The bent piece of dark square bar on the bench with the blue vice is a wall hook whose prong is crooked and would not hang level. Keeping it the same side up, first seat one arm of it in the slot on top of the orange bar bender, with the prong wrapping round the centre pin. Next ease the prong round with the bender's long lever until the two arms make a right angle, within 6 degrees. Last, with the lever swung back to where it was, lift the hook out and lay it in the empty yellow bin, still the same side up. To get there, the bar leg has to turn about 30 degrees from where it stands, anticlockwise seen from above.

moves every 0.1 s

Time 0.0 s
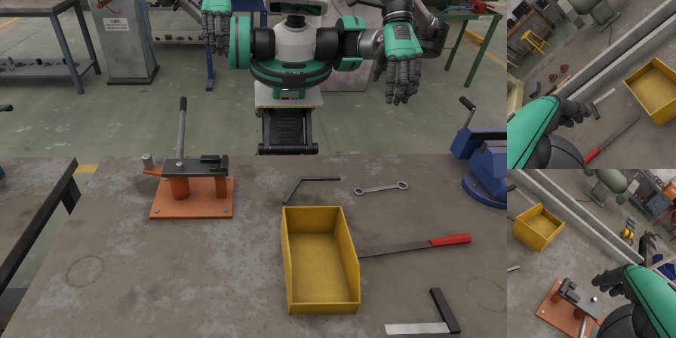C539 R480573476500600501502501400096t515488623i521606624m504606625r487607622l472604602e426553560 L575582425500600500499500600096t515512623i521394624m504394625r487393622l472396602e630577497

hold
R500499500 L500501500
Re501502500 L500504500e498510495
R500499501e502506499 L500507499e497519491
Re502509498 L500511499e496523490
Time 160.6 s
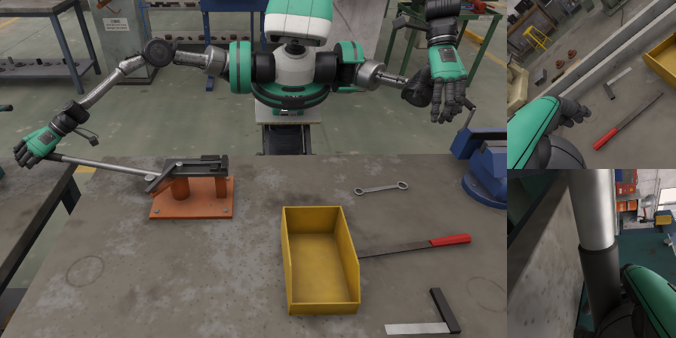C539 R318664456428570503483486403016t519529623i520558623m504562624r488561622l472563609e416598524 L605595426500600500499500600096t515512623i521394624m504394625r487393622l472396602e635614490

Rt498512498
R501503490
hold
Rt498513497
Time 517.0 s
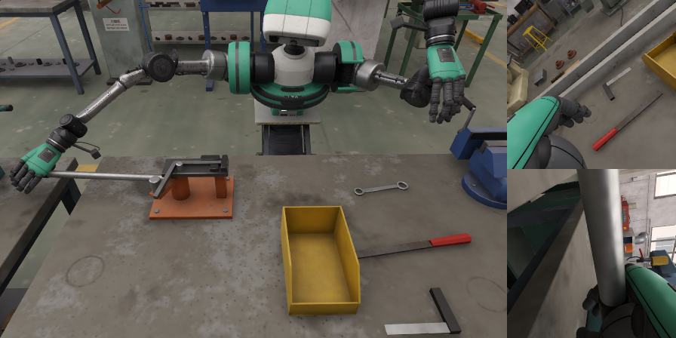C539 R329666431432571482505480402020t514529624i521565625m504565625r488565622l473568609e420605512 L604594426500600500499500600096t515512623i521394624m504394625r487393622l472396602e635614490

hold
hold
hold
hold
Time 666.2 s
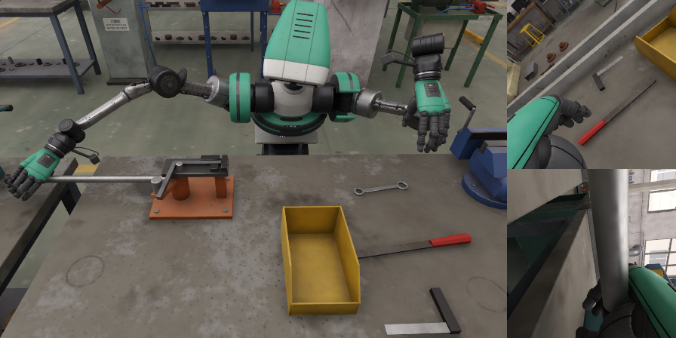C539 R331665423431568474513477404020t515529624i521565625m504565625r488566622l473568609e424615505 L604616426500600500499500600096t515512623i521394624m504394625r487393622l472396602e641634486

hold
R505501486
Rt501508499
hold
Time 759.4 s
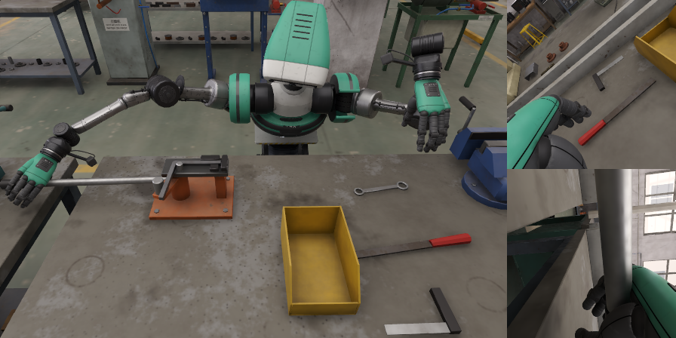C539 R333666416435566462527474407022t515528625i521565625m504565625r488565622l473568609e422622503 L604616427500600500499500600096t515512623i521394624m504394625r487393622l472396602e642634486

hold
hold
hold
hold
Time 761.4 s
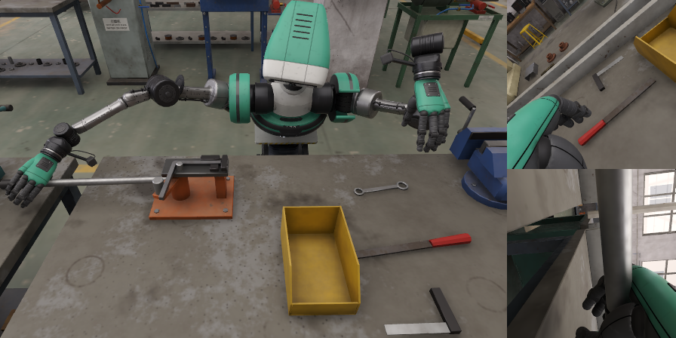C539 R333666416435566462527474408021t515529624i521565625m504565625r488565622l473568609e422622503 L604616427500600500499500600096t515512623i521394624m504394625r487393622l472396602e642634486

hold
hold
hold
hold
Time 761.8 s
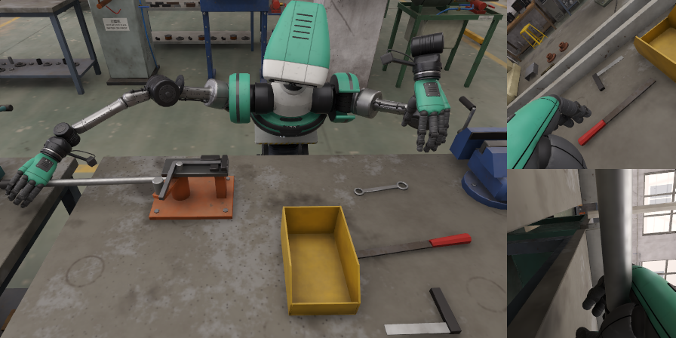C539 R333666416435566462527474407021t515529624i521565625m504565625r488565622l473568609e422622503 L604616427500600500499500600096t515512623i521394624m504394625r487393622l472396602e642634486

hold
R508500482t502509499
hold
hold
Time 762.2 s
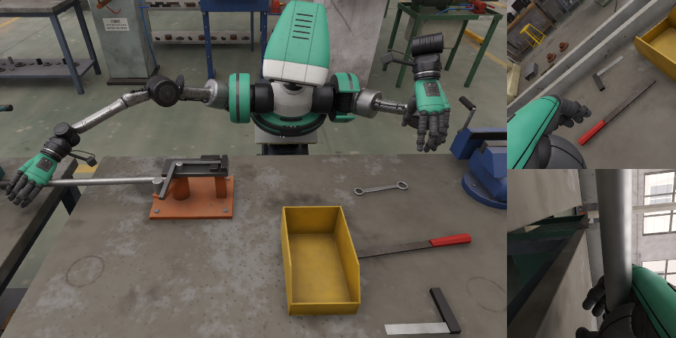C539 R333666416435566462527474407021t515529624i521565625m504565625r488565622l473568609e422622503 L604616427500600500499500600096t515512623i521394624m504394625r487393622l472396602e642634486

Rt501509499
hold
hold
Rt501510499
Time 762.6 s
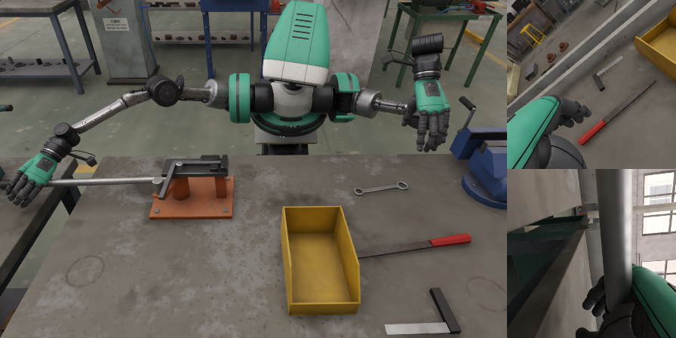C539 R333666416435566462528473408021t515528624i521565625m504565625r488565622l473568609e422622503 L604616427500600500499500600096t515512623i521394624m504394625r487393622l472396602e642634486

hold
hold
hold
hold
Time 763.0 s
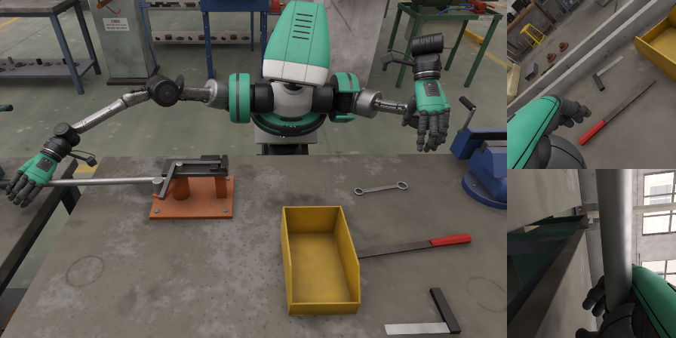C539 R333666416435566462528473408022t515528625i521565625m504565625r488565622l473568609e422622503 L604616427500600500499500600096t515512623i521394624m504394625r487393622l472396602e642634486

hold
Rt502511498
hold
hold
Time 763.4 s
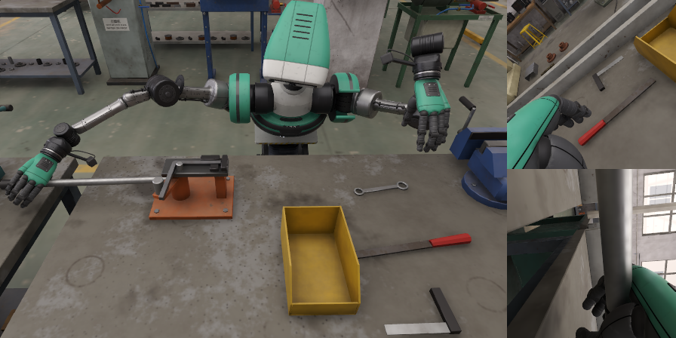C539 R333666416435566462527473408021t515529624i521565625m504565625r488565622l473568609e422622503 L604616427500600500499500600096t515512623i521394624m504394625r487393622l472396602e642634486

Rt502510499
hold
hold
hold
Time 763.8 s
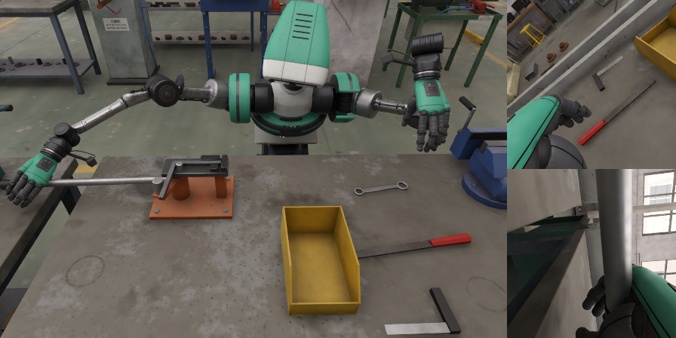C539 R333666416435566462527473408021t515529624i521565625m504565625r488565622l473568609e422622503 L604616427500600500499500600096t515512623i521394624m504394625r487393622l472396602e642634486

hold
hold
hold
hold
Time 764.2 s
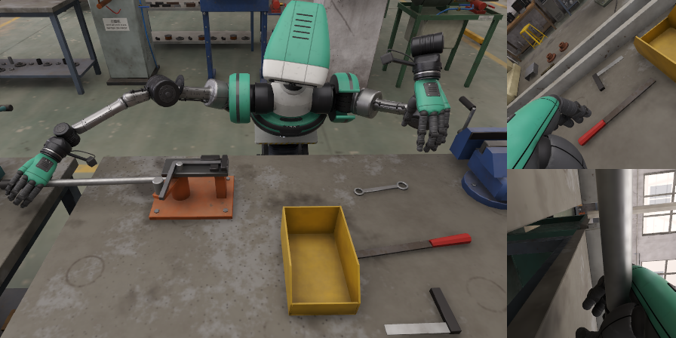C539 R333666416435566462527473408021t515529625i521565625m504565625r488565622l473568609e422622503 L604616427500600500499500600096t515512623i521394624m504394625r487393622l472396602e642634486

hold
hold
hold
hold
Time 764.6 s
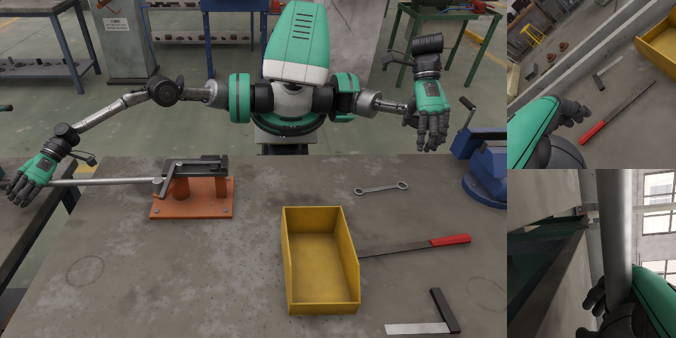C539 R333666416435566462527474408021t515529625i521565625m504565625r488565622l473568609e422622503 L604616427500600500499500600096t515512623i521394624m504394625r487393622l472396602e642634486

hold
hold
Rt501510499
hold
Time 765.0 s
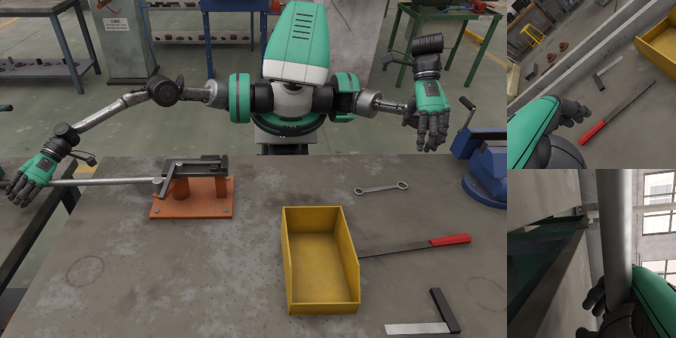C539 R333666416435566462527474408021t515529625i521565625m504565625r488565622l473568609e422622503 L604616427500600500499500600096t515512623i521394624m504394625r487393622l472396602e642634486

hold
hold
R509500482
hold
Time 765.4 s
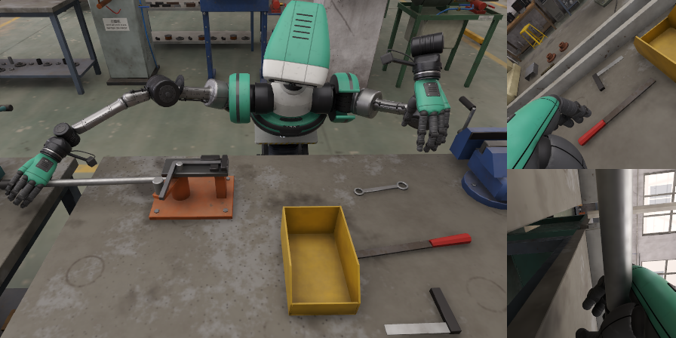C539 R333666416435566462527474408022t514528625i521565625m504565625r488565622l473568609e422622503 L604616427500600500499500600096t515512623i521394624m504394625r487393622l472396602e642634486

Rt502511498
hold
hold
Rt502510499
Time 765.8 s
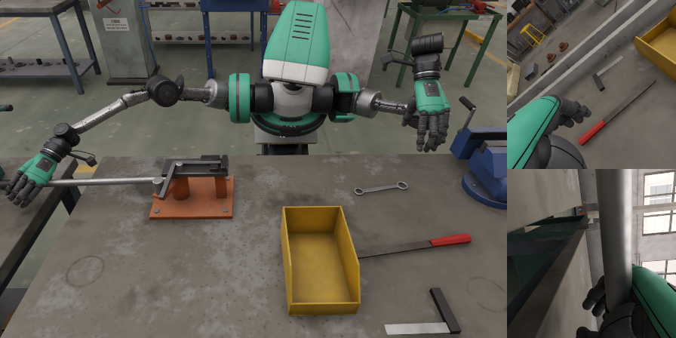C539 R333666416435566462527473408020t515530624i521565625m504565625r488565622l473568609e422622503 L604616427500600500499500600096t515512623i521394624m504394625r487393622l472396602e642634486

Rt502509499
hold
hold
hold
